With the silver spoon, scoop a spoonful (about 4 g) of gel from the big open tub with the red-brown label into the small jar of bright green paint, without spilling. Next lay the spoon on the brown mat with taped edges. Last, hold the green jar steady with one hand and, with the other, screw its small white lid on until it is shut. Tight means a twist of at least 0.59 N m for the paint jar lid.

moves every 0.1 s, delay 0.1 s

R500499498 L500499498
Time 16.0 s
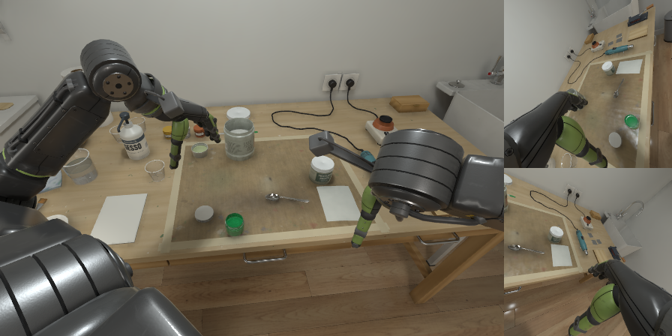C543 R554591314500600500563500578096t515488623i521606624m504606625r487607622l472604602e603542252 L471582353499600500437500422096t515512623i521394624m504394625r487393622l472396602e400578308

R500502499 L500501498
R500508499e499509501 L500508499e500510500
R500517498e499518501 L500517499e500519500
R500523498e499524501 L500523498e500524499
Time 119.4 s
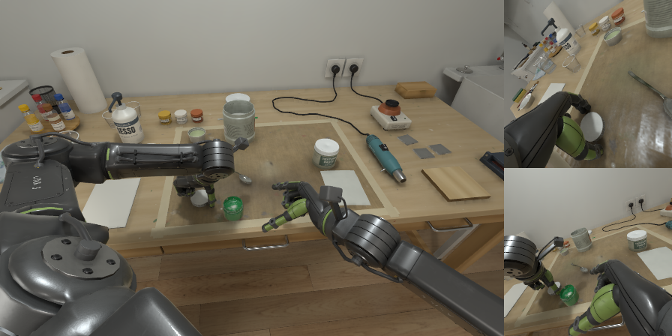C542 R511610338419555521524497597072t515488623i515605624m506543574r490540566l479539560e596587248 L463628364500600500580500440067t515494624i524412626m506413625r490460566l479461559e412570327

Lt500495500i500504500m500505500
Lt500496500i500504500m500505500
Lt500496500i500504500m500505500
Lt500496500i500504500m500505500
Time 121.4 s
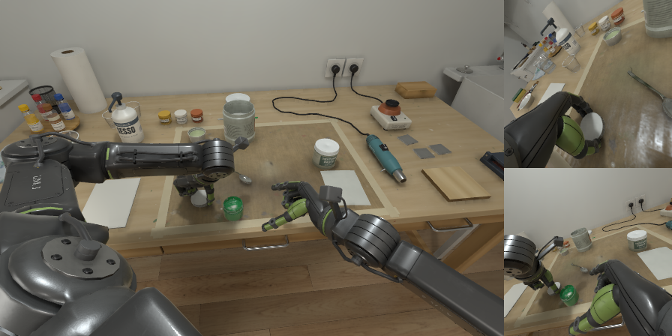C542 R511611338419555521523497597064t515492624i515599626m506543574r490540566l479539560e595587249 L463628363500600500580500440048t515486624i524423625m507423625r491459557l479460552e411569326

R490509511t500516502i500486502m500500499r500500499l500500499 L504485498
R488512511t500494498i500507498 L507483496500499500500
R489511510t500501500i500498500m500500501r499500500 L510484494500498500500r500498499l500499500e509500506
R489510508t500518500i501482499m500500498r500500498l500500499 L513485493e510492509
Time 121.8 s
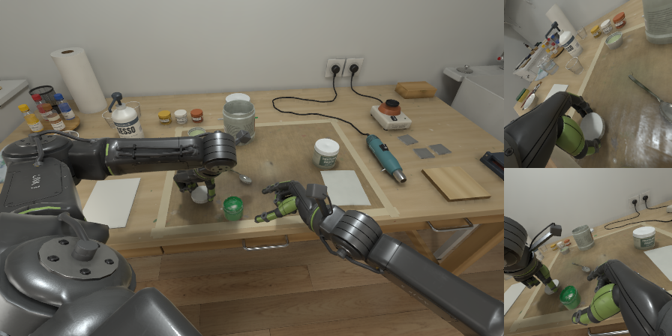C542 R506615343419555520523497597051t515501626i515591627m506543573r490540565l479539559e589589253 L465622362500600500581500441048t515486624i524423625m507423625r490458556l478459551e413569328

R490509506t500503500i500497500m500500501r500500501l500500501 L514485492500498500500e510483511
R493507504t501514499i501488499m500500498r500500499l500501499 L514486491500498500500e512478512
R495505502500500500500t500486498i499517498m500500502r500500502l500500501 L514487491500497500500e514478512
R494504501r500500501 L515487492500497500500e514480511
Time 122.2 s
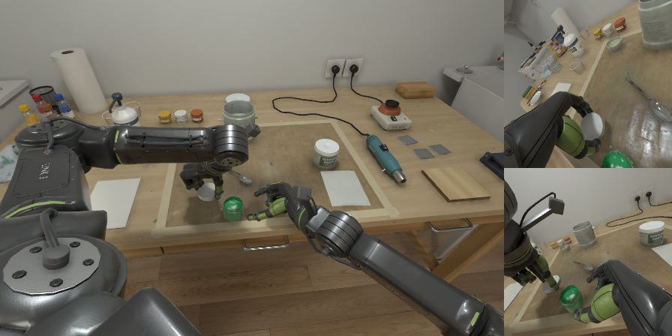C542 R503620346419555520523497597037t515511626i515581627m506543573r490540565l479539559e585591254 L470617359500600500582500443048t515486624i524423625m507423625r490457556l478458551e418564332

R495504502 L517487491500497500500e519478512
R495504501e496501501 L523487487500496500500e526477514
R496504500 L525488486500496501500e530480513
L522490487500496501500e525484510
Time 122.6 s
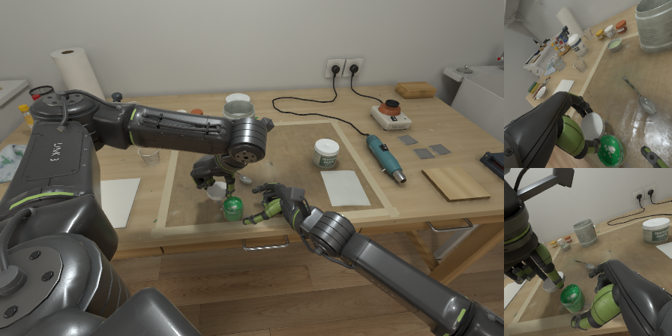C542 R500622347419555520522497597056t515498625i515595625m506543575r490540566l478539559e582591256 L480612354500600500586500448048t515486624i524423625m507423625r490457556l478458551e430552339

L516494490500497500500e519488506
L509497494t502478496e511492503
L505498497
L502500498
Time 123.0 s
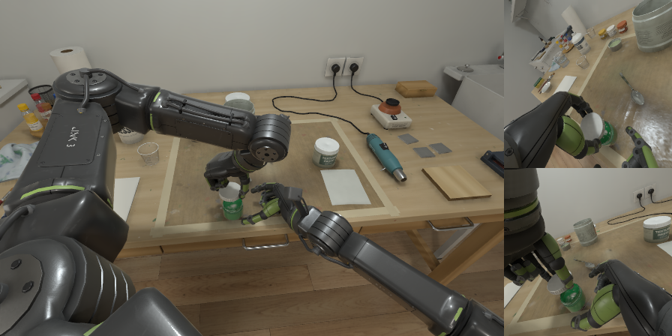C542 R499622345419555520523497597057t515498624i515596625m506543575r490540566l478539559e581591253 L486609349500600500587500451048t515486624i524423625m507423625r490457556l478458551e436547338

hold
hold
L500498498500499500500
hold
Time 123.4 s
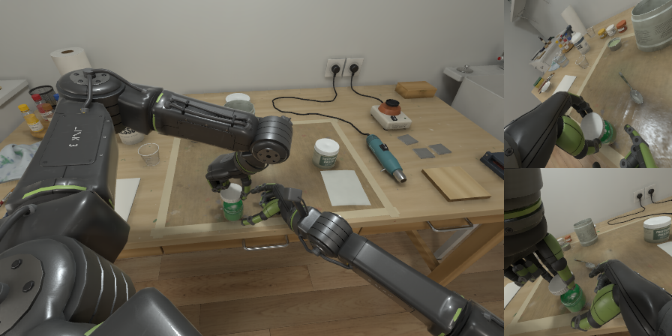C542 R500622347419555520522497597057t515498624i515596625m506543575r490540566l478539559e582592256 L486610351500600500587500451048t516486624i524423626m507423625r490457556l478458551e436548341

L500499499500500500500
hold
hold
hold
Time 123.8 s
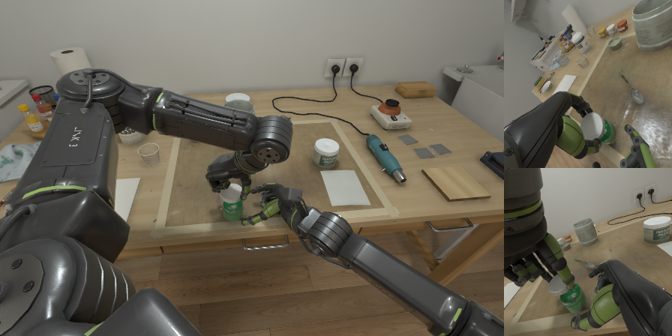C542 R500622348419555520522497597057t515498624i515596625m506543575r490540566l478539559e582592256 L486610351500600500588500452048t516486624i524423626m507423625r490457556l478458551e436548341

hold
hold
hold
hold
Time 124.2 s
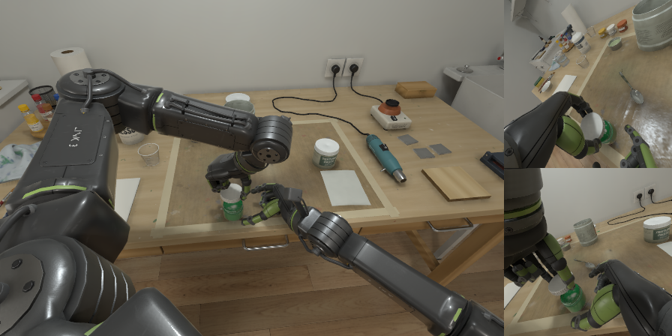C542 R500622347419555520522497597057t515498624i515596625m506543575r490540566l478539559e582592256 L486610351500600500588500452048t516486624i524423626m507423625r490457556l478458551e436548341

R497501499
R494503499
R490506500
R487508502
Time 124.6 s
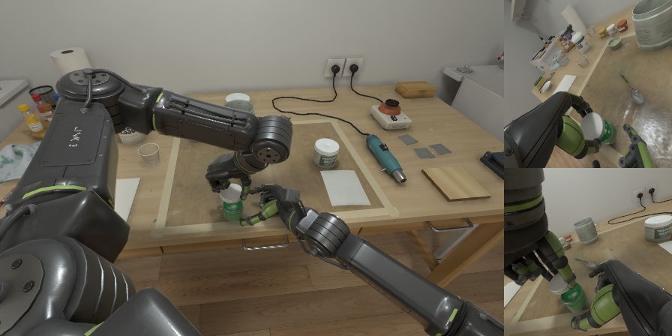C542 R498623348419555520522497597057t515498624i515596625m506543575r490540566l478539559e579593256 L486610351500600500588500452048t516486624i524423626m507423625r490457556l478458551e436548341

R485509502
R486509502
R487507502
R489506501
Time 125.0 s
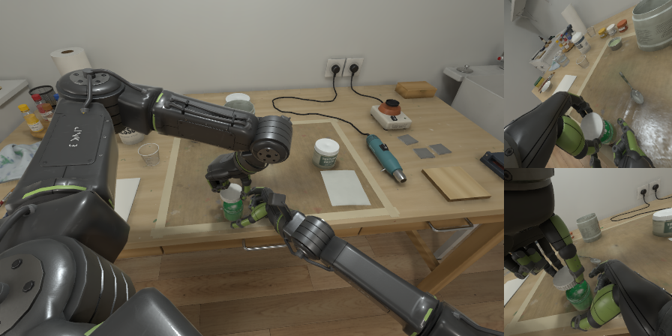C542 R492628349419555520522498597057t515498624i515596625m506543575r490540566l478539559e573596258 L486610351500600500588500452048t516486624i524423626m507423625r490457556l478458551e436548341

R492504501
R495502500
R498502499
R499501499500500501500
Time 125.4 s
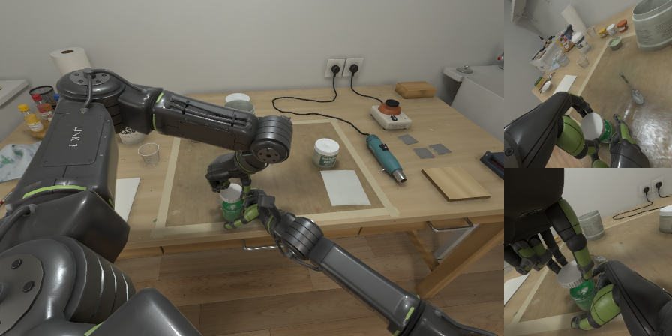C542 R488629350419555520522497597057t515498624i515596625m506543575r490540566l479539559e570597258 L486610351500600500588500452048t516486624i524423626m507423625r490457556l478458551e436548341

R500501499
Rl500500501
hold
Rt500505500i500494500
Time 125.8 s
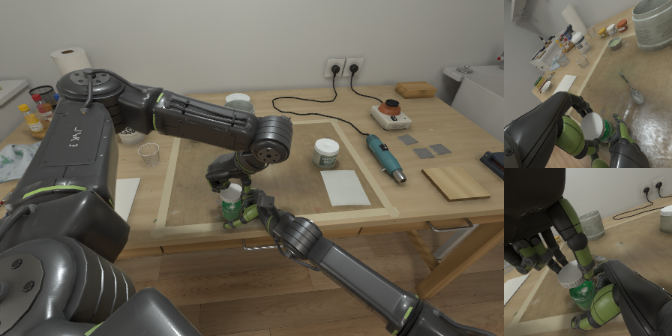C542 R488629350419555520522497597057t515498624i515596625m506543575r490540566l479539559e570597259 L486610351500600500588500452048t516486624i524423626m507423625r490457556l478458551e436548341

R501500498
R501499498t500504500i500494500
Rt500504500i500494500
Rt500504500i500494500
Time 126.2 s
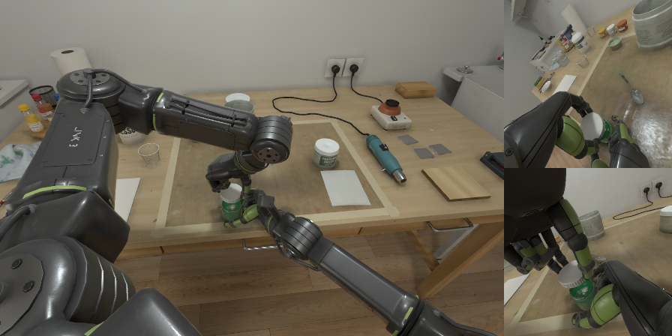C542 R488629350419555520522497597048t515503624i515589625m506543575r490540566l479539560e570597259 L486610351500600500588500452048t516486624i524423626m507423625r490457556l478458551e436548341

Rt500504500i500494500
Rt500504500i500494500
Rt500504500i500494500
Rt500504500i500495500
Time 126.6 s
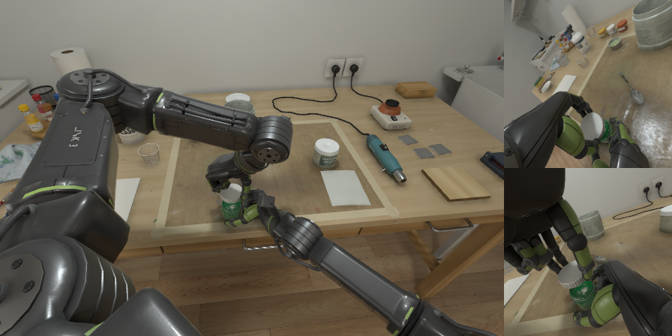C542 R488629350419555520522497597039t515508624i515581625m506543575r490540566l479539560e570597258 L486610351500600500588500452048t516486624i524423626m507423625r490457556l478458551e436548341

Rt500504500i500495500
Rt500504500i500495500
Rt500504500i500495500
Rt500506500i501494500m500500499l500500499
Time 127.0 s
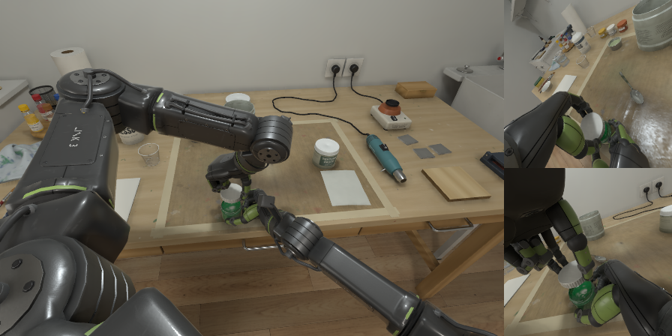C542 R488629350419555520522497597033t515511625i515576625m506543575r490540566l479539560e570597258 L486610351500600500588500452048t516486624i524423626m507423625r490457556l478458551e436548341

Rt501524496i503477495m500500497r500500498l500500498
Rt504541488i506461485r500500497l500500497
Rt505547484i507456481m500500497r500500497
Rt504546484m500500497r500500497l501501497
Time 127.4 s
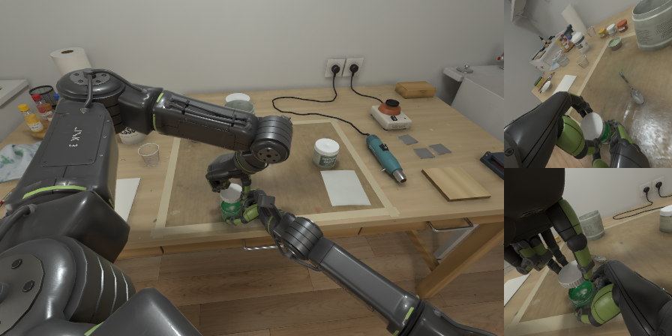C542 R488629350419555520522497597030t515514624i514574625m506543572r490540564l479539557e570597258 L486610351500600500588500452048t516486624i524423626m507423625r490457556l478458551e436548341

Rt504546483i508455480m500500497r500500497
Rt504547483i508454480m500500497r500500497l500501498
Rm500500497r500500497l500500498
hold
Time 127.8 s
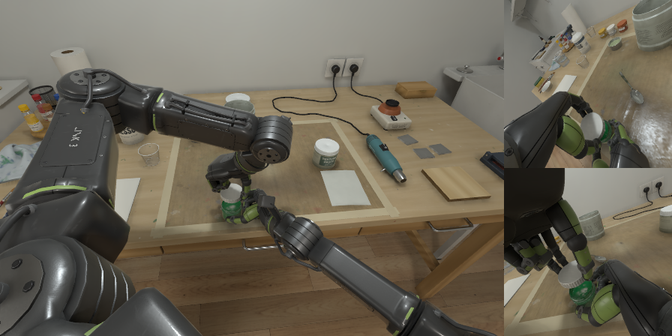C542 R488629350419554520522497597029t515516624i514576625m506543568r490540560l479540554e570597258 L486610351500600500588500452048t516486624i524423626m507423625r490457556l478458551e436548341

Ri508452479m500500497r500501497l500501498
hold
hold
Rm500501498r499501499l500501499
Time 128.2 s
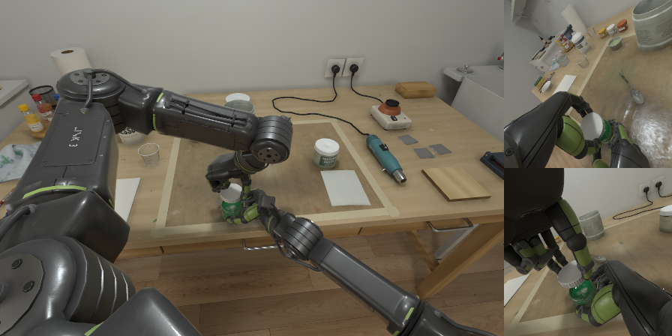C542 R488629350418554520522497597029t515516624i515576625m506543565r491541557l479541552e570597258 L486610351500600500588500452048t516486624i524423626m507423625r490457556l478458551e436548341

hold
hold
Rr500502499
hold
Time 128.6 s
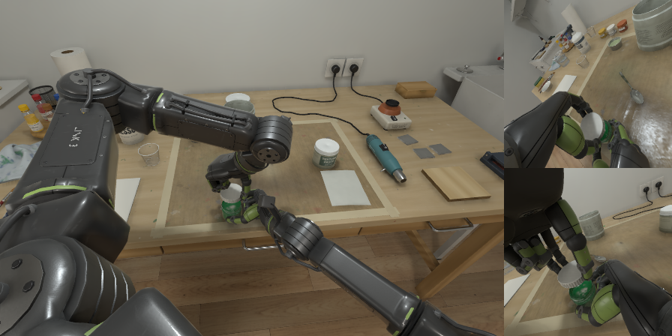C542 R488629350418554520522497597029t515516624i515576625m506544563r490541557l478542551e570597258 L486610351500600500588500452048t516486624i524423626m507423625r490457556l478458551e436548341

hold
hold
hold
hold
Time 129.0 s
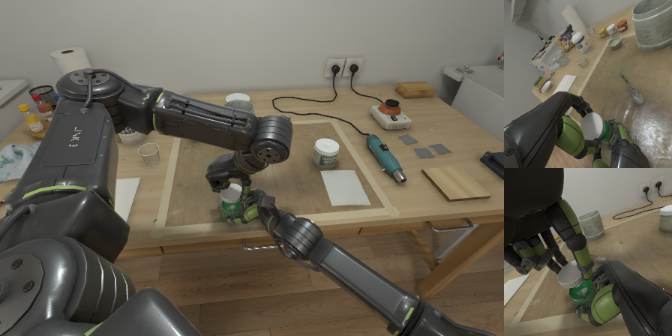C542 R488629350418554520522497597029t515516624i515576625m506544563r490543556l478542551e570597258 L486610351500600500588500452048t516486624i524423626m507423625r490457556l478458551e436548341

hold
hold
hold
hold
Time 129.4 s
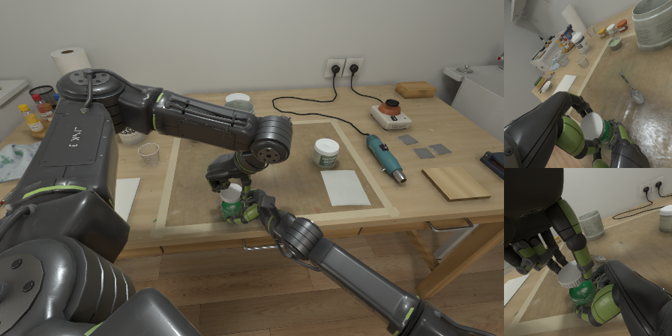C542 R488629350418554520522497597029t515516624i515576625m506544563r490543556l478542551e570597258 L486610351500600500588500452048t516486624i524423626m507423625r490457556l478458551e436548341

hold
hold
hold
hold
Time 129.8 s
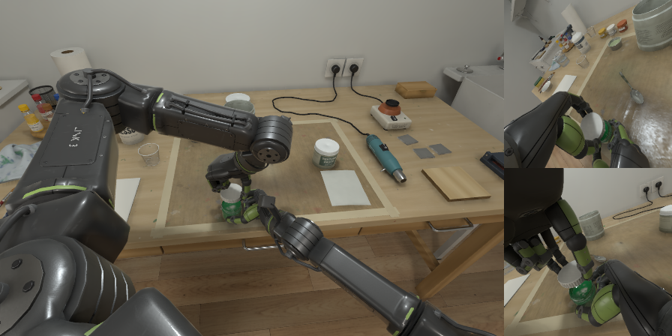C542 R488629350418554520522497597029t515516624i515576625m506544563r490543556l478542551e570597258 L486610351500600500588500452048t516486624i524423626m507423625r490457556l478458551e436548341

hold
hold
hold
hold
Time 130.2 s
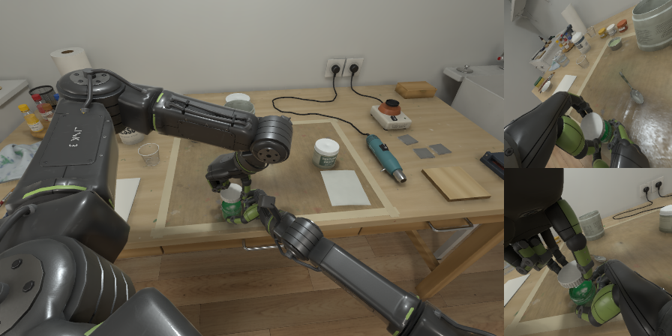C542 R488629350418554520522497597029t515516624i515576625m506544563r490543556l478542551e570597258 L486610351500600500588500452048t516486624i524423626m507423625r490457556l478458551e436548341

hold
hold
L500502498
L500506498e501498500
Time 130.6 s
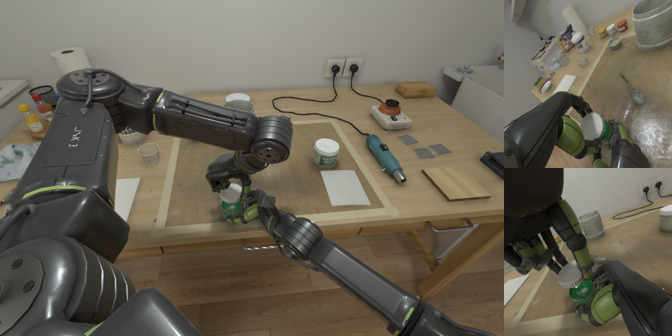C542 R488629350418554520522497597029t515516624i515576625m506544563r490543556l478542551e570597258 L486610351500600500588500452048t516486624i524423626m507423625r490457556l478458551e436548341

L499510498e502494500
R500499499 L499511498
L499511498
Rt503539487i506458484m500501499 L499510498t500479497m499511498
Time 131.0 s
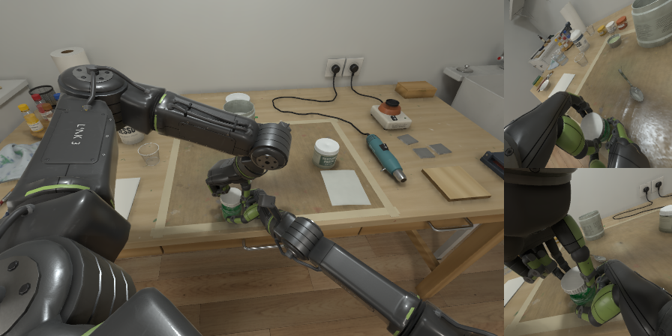C542 R488630347419554520522497597029t515516624i515576625m506544563r490543556l478542551e570598256 L486615348500600500587500452048t516486624i524423626m507423625r490457556l478458551e437547339

Rt503538488i506459485 L500508498
Rt504542485i507455482 L500506499
Rt505546482i507452479 L500505499
Rm500500501 L500503498
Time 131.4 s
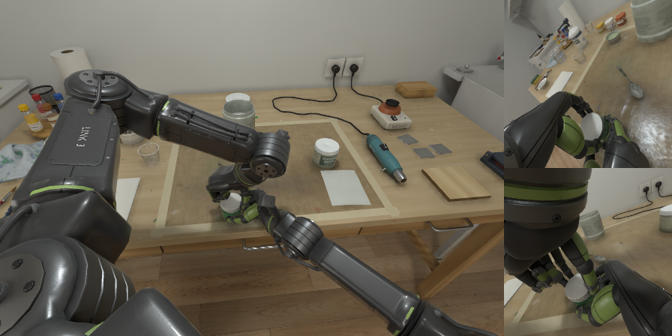C542 R488630347419554520522497597030t515516624i514576625m506545562r490543556l478542551e570597256 L486619348500600500588500452048t515486624i524423626m506423626r490457556l478458551e438549339

L500501498
Rt504546483
hold
hold
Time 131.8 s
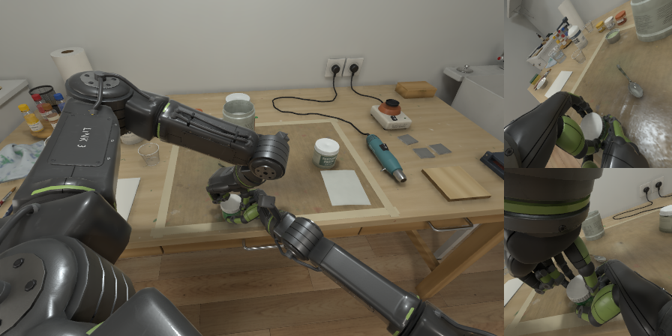C542 R488630347419554520522497597030t515516624i515576625m506545563r490543556l478542551e570598256 L486620348500600500588500452048t515486624i524423626m506423626r490457556l478458551e438550339

L501500498500507500500t502474495i499513498m500513497
L501501498500515500500t503460488i498520495m500520493r500500501
L500501498500522500500t504455485i498523494m500523492
L500501498500527500500t503454484i497525494m500525492r499500500
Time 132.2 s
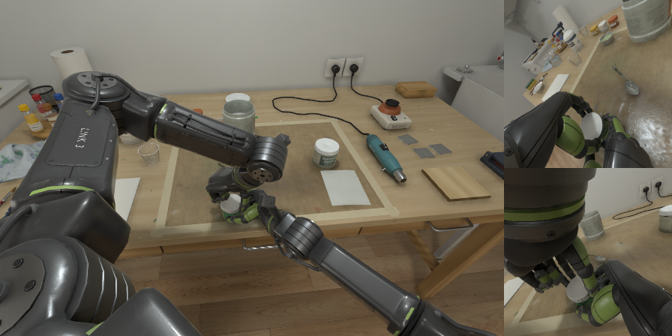C542 R489630347419554520523497597030t515517624i515576625m506545563r490543556l478542551e570598256 L486620348500600500580500439047t516485624i524423625m506423625r490457556l478458551e434550338

L500501498500529500500i497524494r500500499e480498492
L500501498500529500500
L500501498500529500500
L500501498500529500500
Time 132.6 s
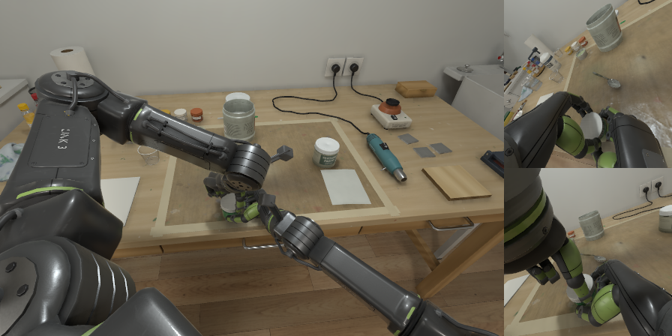C542 R489629347419554520523497597030t515517624i514576625m506545563r490543556l478542551e571597256 L486619349500600500548500412047t516485624i524423626m506423626r490457556l478458551e425549334

L501501498500529500500
L501500498501529500500e472504483
L500500498501529500500
L501501497500529500500
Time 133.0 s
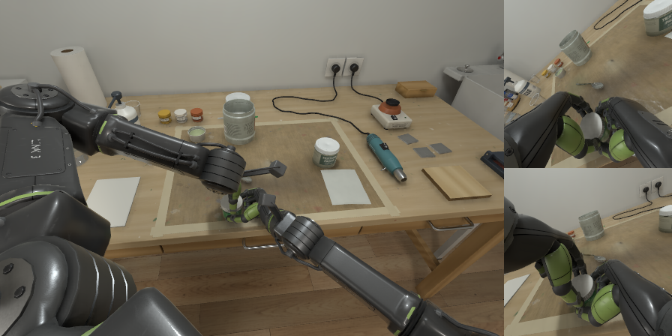C542 R489629348419554520523497597030t515517624i514576625m506545563r490543556l478542551e570597256 L486619349500600500507500400047t515485624i524423626m506423626r490457556l478458551e413551327

L501501497500528500500
L500500497500529499500
L500500498500529499500
L500501498500528499500
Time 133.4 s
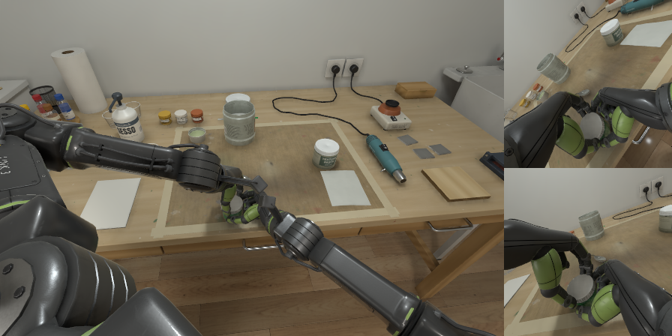C542 R488629350418554520522497597030t515516624i514576625m506545563r490543556l478542551e571597258 L486620351500600500465499406047t514485624i524423626m506422626r490457556l478458551e402555320

L501500498500528499500
L501500498500529500500
L501501498501529500500t506454484m499525491
L500500499500528499500
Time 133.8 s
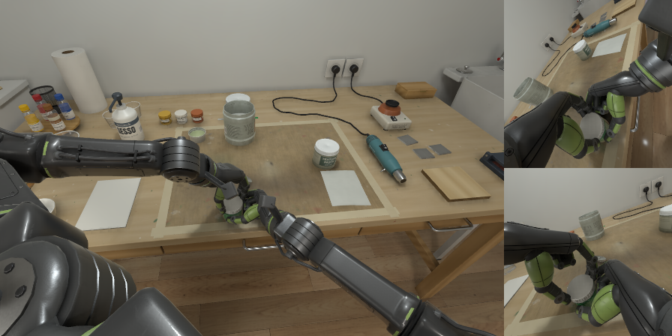C542 R489629350418554520522497597030t515517624i514576625m506545563r490543556l478542551e571597258 L486620351499600500429499430047t514485624i524423625m506422626r490457556l478458551e397557314

L500500499500528499500
L501501499500529499500
L501501498500529500500
L501502497500529500500
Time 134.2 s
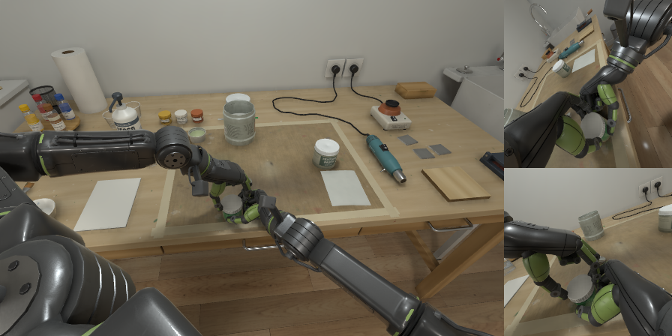C542 R489629350418554521523497597030t516516624i514576625m506545563r490543556l478542551e571598258 L486620352500600501406500465046t520485625i524423625m504425626r490457556l478458551e397556314

L502503496499530500500t498454483m502521492
L501503496499530501500
L501502497499530501500
L501502498499530501500
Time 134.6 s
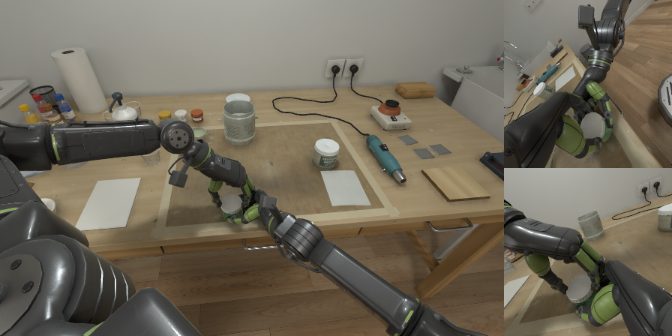C542 R489629350418554521523497597030t515516624i514576625m506545563r490543556l479542551e570598258 L486620351500600501400500507047t517485625i524423625m506423626r490457556l478458551e401555319

Rt504540487i507457484m500500499 L500501498499529501500
Rt503538488i506458485 L500501498499529501500
Ri506459486 L500502498499529500500
Rt502534490i505462488e499498502 L500501498500529500500e521493518
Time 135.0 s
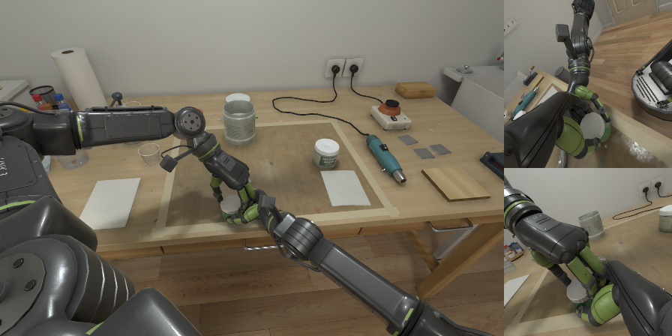C542 R489630350419554520523497597030t516516624i516576625m506545562r490543556l479542551e571597258 L486620351500600500412500548047t516485624i524423625m506423625r490457556l478458551e409554326

Rt503538488i504458485 L500501498500529500500
Rt504542486i506454482m500500501 L500501498499529500500
Rt503536490i505461487 L500502498499529501500
Rt502534491i504462488 L500501498500529501500
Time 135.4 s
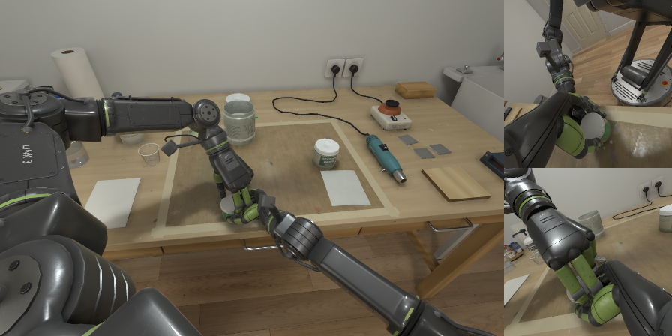C542 R489629350419554520522497597029t516517624i514577625m506545562r490543556l479542551e570597258 L486620351501600500440500580047t516485624i524424625m506423626r490457556l478458551e418551333

Rt503538488i507458485 L500502498500529501500
Rt503543485i508455482 L500502498499529501500
Rt504547482i508452479 L499501498499530501500e524495511
Rt503540487i505457484m500500499 L499501498500530500500
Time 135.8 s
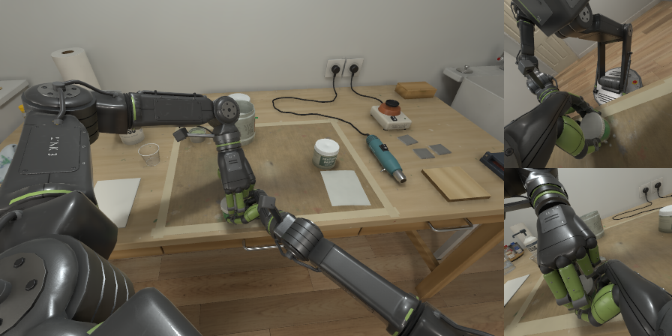C542 R489630350419554521523497597030t515516624i516576626m506545563r490543556l479542551e570597258 L486620351500600500474500596047t516485624i524424625m506423626r490457556l478458551e425551337

Rt503535490i505462487 L500501498500529500500
L500501498499528501500
L500501499499526501500
Rt503538489i507461487m500500501 L499501499500523501500
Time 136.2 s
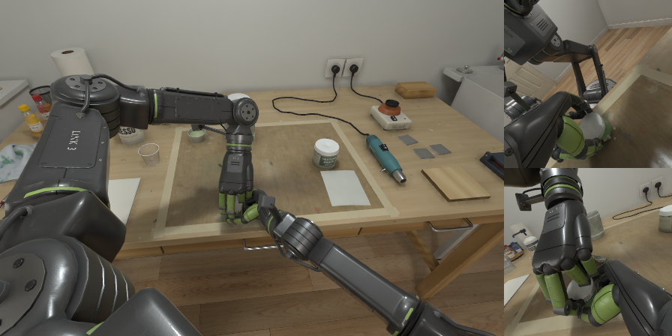C542 R488629350419554521523497597030t516515624i514575625m506545562r490543556l478542551e570597258 L486620350501600500521500598047t517485624i524423625m506424625r490457556l478458551e435550341

Rt501530493i506468491m501500500r500501499l500500499 L499502499500519501500t499454483m500523492
Rt500527494i505471493 L499502499500515501500
Rt500532492i505467490 L499502499500509500500e507497502
Rt499537490i504463488 Lt495454484
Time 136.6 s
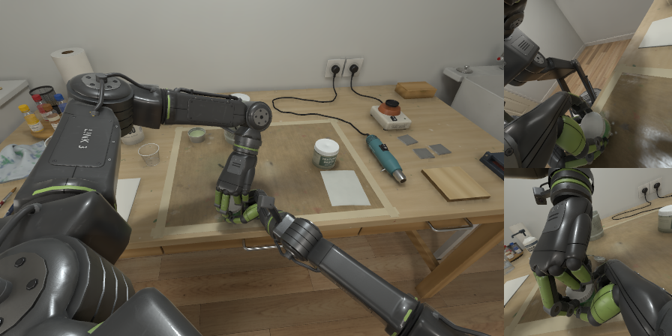C542 R488630350419554521523497597031t519514625i515575626m507545562r490544555l478542550e570598258 L486620351501600500543500590046t520485624i523423625m505424625r490457556l478458551e438549342

Rt500541487i507460485m499500501l500500501
Rt501545484i504456481r499500501 Lt494454483
Rt501549482i501453478
Rt502548482 Lt493454483
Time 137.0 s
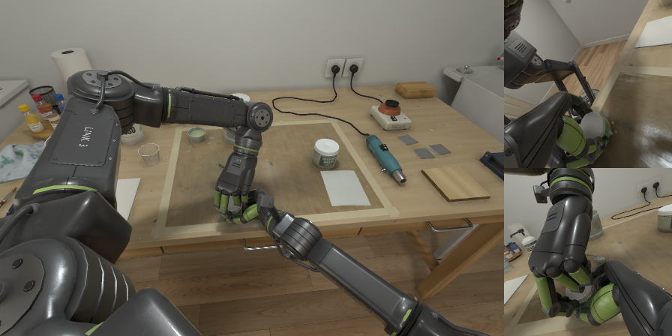C542 R488629350419554521523497597030t518515625i515575625m506545563r490544556l478542551e570598258 L486620351501600500544499590046t519485624i523423625m505424625r490457556l478458551e438549342

hold
hold
hold
hold
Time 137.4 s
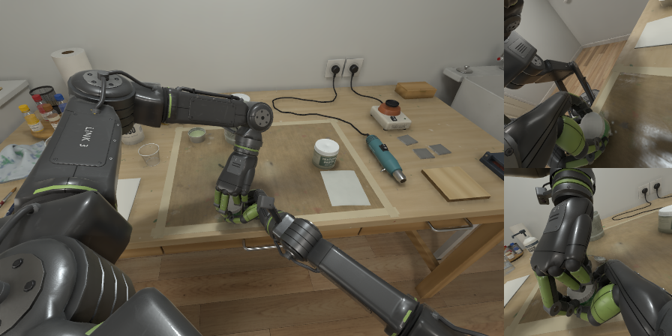C542 R488629350419554521523497597030t518515625i515575625m506545563r489544556l478542551e570598258 L486620351501600500544500590047t518485624i523423625m505424625r490457556l478458551e438549342

L500502498500502501500
hold
Lt493454483i499524494
hold
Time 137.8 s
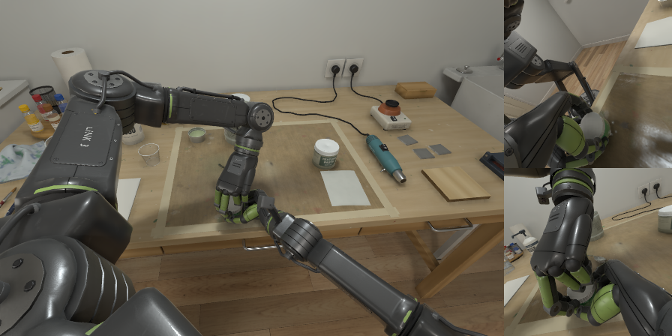C542 R488630350419554522523497597030t518515625i515575625m506545563r489544556l478542551e570598258 L486620351500600500544500590047t518485624i523423625m505424625r490457556l478458551e439549342

hold
hold
hold
hold
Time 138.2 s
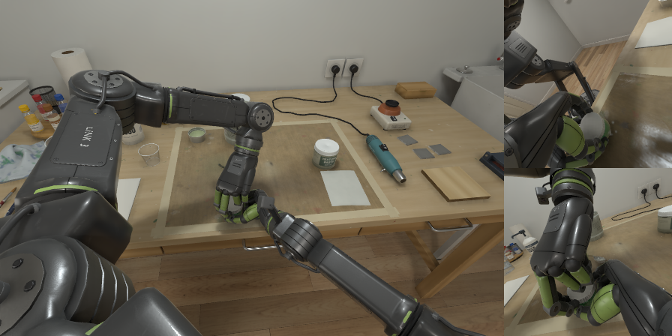C542 R488630350419554522524497597030t518515625i514575625m506545563r489544556l478542551e570598258 L486620351501600500544500590047t516486624i525424625m505424625r490457556l478458551e439549342

hold
hold
hold
hold
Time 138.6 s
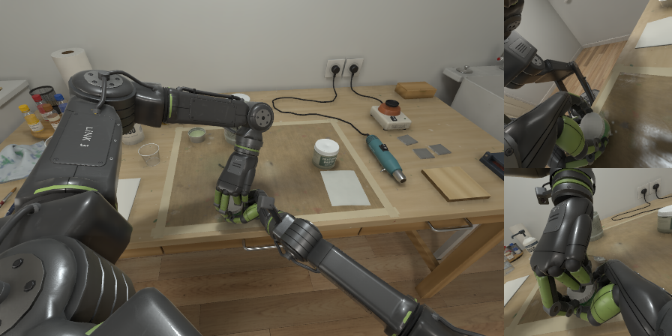C542 R488630350419554522524497597030t518515625i514575625m506545563r489544556l478542551e570598258 L486620351501600500544500590047t516486624i525424625m505424625r490457556l478458551e439549342

hold
hold
hold
hold
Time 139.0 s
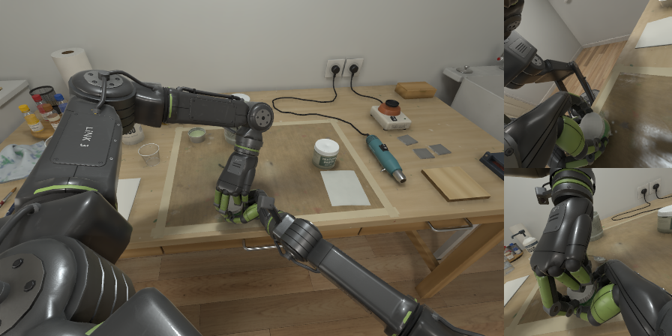C542 R488630350419554522524497597030t518515625i514575625m506545563r489544556l478542551e570598258 L486620351501600500544500590047t516486624i525424625m505424625r490457556l478458551e439549342

hold
hold
hold
hold
